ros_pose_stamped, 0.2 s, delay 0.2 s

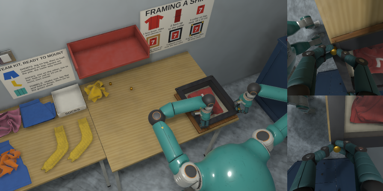R 375 -325 96, 6 1 -100, 100 3 6, 5, tips 0 -11 143, 12 8 144, -12 15 145. L 379 -52 103, -5 -2 -100, 94 -34 -4, 6, tips 0 11 144, 12 -12 145, -12 -13 146. Base. Camera -207 613 1491, 54 -24 -81, -40 -92 1
right_pose: {position: {x: 0.3745, y: -0.3252, z: 0.0964}, orientation: {x: 0.697, y: 0.716, z: 0.023, w: 0.017}}
right_gripper: {position: 0.0050}
right_thumb: {thumb_x: 0.0000, thumb_y: -0.0106, thumb_z: 0.1433}
right_index: {index_x: 0.0115, index_y: 0.0083, index_z: 0.1438}
right_middle: {middle_x: -0.0115, middle_y: 0.0147, middle_z: 0.1453}
left_pose: {position: {x: 0.3785, y: -0.0518, z: 0.1028}, orientation: {x: -0.818, y: -0.574, z: 0.027, w: 0.004}}
left_gripper: {position: 0.0062}
left_thumb: {thumb_x: 0.0000, thumb_y: 0.0112, thumb_z: 0.1439}
left_index: {index_x: 0.0115, index_y: -0.0115, index_z: 0.1450}
left_middle: {middle_x: -0.0115, middle_y: -0.0127, middle_z: 0.1456}
base: {forward: 0.0000, left: 0.0000, turn_left: 0.000}

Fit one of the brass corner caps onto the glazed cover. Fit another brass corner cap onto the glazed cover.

right_pose: {position: {x: 0.3740, y: -0.3265, z: 0.0818}, orientation: {x: 0.697, y: 0.717, z: 0.019, w: 0.012}}
right_gripper: {position: 0.0000}
right_thumb: {thumb_x: 0.0000, thumb_y: 0.0101, thumb_z: 0.1326}
right_index: {index_x: 0.0115, index_y: -0.0042, index_z: 0.1386}
right_middle: {middle_x: -0.0115, middle_y: -0.0054, middle_z: 0.1374}
left_pose: {position: {x: 0.3789, y: -0.0519, z: 0.1035}, orientation: {x: -0.819, y: -0.574, z: 0.027, w: 0.005}}
left_gripper: {position: 0.0000}
left_thumb: {thumb_x: 0.0000, thumb_y: -0.0089, thumb_z: 0.1333}
left_index: {index_x: 0.0115, index_y: 0.0026, index_z: 0.1386}
left_middle: {middle_x: -0.0115, middle_y: 0.0035, middle_z: 0.1390}
